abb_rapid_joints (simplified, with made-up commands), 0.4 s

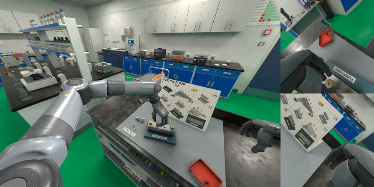R joints 52 103 -43 116 -95 59 -143, 515 -281 225, 0 0 -100, 100 0 0, 57, tips 17 10 124, 27 83 125, 6 84 125, -16 84 121. L joints 84 59 -80 95 125 -65 -64, 555 98 123, 3 8 -100, 31 95 9, 27, tips 17 -25 124, 25 -68 124, 6 -69 125, -13 -41 67. Torso joints 606. Base. Camera 133 36 584, 78 34 -52, 40 -92 0
T_ROB_R: MoveAbsJ [51.8,103.0,-43.4,116.5,-94.9,58.9,-143.2], v10, fine, tool0;
T_ROB_R: g_MoveTo 57.3;
T_ROB_R: Set_thumb [16.9,9.8,123.7];
T_ROB_R: Set_index [26.9,83.4,124.6];
T_ROB_R: Set_middle [5.6,83.8,124.6];
T_ROB_R: Set_ring [-15.9,83.9,121.1];
T_ROB_L: MoveAbsJ [83.9,59.3,-80.5,94.8,125.0,-65.5,-64.3], v10, fine, tool0;
T_ROB_L: g_MoveTo 26.8;
T_ROB_L: Set_thumb [17.1,-25.2,123.5];
T_ROB_L: Set_index [25.5,-68.3,124.4];
T_ROB_L: Set_middle [5.6,-68.7,125.0];
T_ROB_L: Set_ring [-13.1,-40.5,66.7];
Set_torso [606.0];
Set_base [0.0,0.0,0.0];

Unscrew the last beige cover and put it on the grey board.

T_ROB_R: MoveAbsJ [51.7,103.0,-43.4,116.5,-94.8,58.8,-143.2], v10, fine, tool0;
T_ROB_R: Set_thumb [17.0,9.6,123.7];
T_ROB_R: Set_index [27.0,83.7,124.6];
T_ROB_R: Set_middle [5.6,83.4,124.6];
T_ROB_R: Set_ring [-16.0,83.5,121.1];
T_ROB_L: MoveAbsJ [85.9,43.8,-79.6,77.4,125.3,-95.2,-109.9], v200, fine, tool0;
T_ROB_L: Set_thumb [17.0,-24.7,123.6];
T_ROB_L: Set_index [24.9,-67.6,124.3];
T_ROB_L: Set_middle [5.6,-68.7,125.1];
T_ROB_L: Set_ring [-13.2,-40.5,66.8];
